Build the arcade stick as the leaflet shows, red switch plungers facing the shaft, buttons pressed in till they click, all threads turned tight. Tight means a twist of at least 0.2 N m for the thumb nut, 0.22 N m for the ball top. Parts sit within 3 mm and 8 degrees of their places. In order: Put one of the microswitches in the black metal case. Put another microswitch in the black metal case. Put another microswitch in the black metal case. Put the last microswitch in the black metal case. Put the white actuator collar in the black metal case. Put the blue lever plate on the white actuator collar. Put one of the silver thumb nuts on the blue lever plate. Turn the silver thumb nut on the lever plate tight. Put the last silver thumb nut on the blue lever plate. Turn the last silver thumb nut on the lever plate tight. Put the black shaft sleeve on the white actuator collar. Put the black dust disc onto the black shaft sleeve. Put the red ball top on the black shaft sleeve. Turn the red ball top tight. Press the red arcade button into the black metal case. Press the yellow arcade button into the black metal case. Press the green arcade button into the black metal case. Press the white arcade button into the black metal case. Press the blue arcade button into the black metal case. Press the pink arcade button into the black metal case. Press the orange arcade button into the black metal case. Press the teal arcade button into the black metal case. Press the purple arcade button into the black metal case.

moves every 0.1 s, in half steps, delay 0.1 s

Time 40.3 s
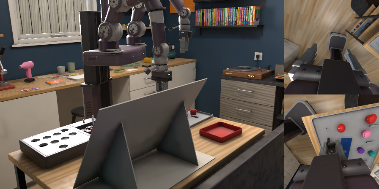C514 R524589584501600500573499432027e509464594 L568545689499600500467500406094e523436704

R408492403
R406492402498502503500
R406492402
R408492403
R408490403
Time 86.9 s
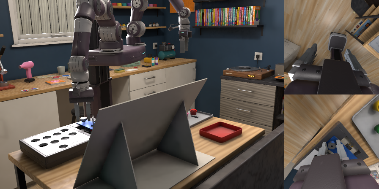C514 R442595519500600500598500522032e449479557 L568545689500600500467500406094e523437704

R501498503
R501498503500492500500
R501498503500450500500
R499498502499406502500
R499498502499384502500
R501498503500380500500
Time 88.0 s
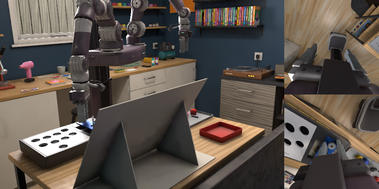C514 R442595519500600500491500600032e449479557 L568545689500600500467500406094e523437704

R501498503500380500500
R499498502500380500500
R499498502499378502500
R499498502499378502500
R501498503502380501500
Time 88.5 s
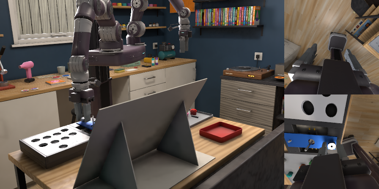C514 R442595519500600500407500537032e449479557 L568545689500600500467500406094e523437704

R501496503502380501500
R499498502499380502500
R499498502499380502500
R501498503499380502500
R501498503502380501500
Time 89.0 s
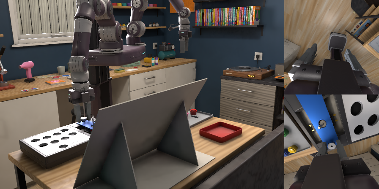C514 R442595519500600500425500434032e449479557 L568545689500600500467500406094e523437704

R499498502502380501500
R499498502499380502500
R501498503499380502500
R501498503500380500500
R499496502500382500500
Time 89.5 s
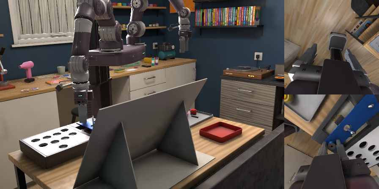C514 R442595519500600500524500403032e449479557 L568545689500600500467500406094e523437704

R499498502500404500500
R499498502499430502468
R501498503499462502500
hold
hold
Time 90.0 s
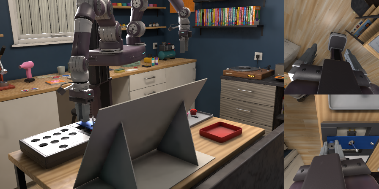C514 R442595519500600500584500446023e449479557 L568545689500600500467500406094e523437704

R501498503500508500500
R501498503500550500500
R501498503499594497500
R501498503499616497500
R501498503499622497500
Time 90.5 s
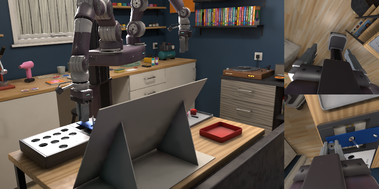C514 R442595519500600500562500422022e449479557 L568545689500600500467500406094e523437704

R501498503498622499500
R501498503498620499500
R502498501498620499500
R502498501498620499500
R502498501498620499500
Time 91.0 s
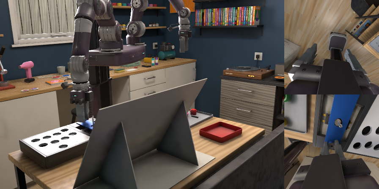C514 R442595519500600501458500409022e449479557 L568545689500600500467500406094e523437704

R500498500498620499500
R500498500497622498500
R500498500497622498500
R500498500498620499500
R500498500498620499500
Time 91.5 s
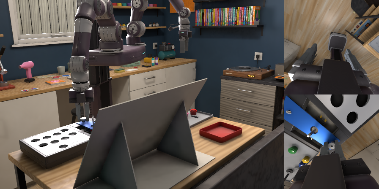C514 R442595520500600500400500496022e449479557 L568545689500600500467500406094e523437704

R500498500498620499500
R499498502498620499500
R499498502498620499500
R499498502498620499500
R499498502497620498500
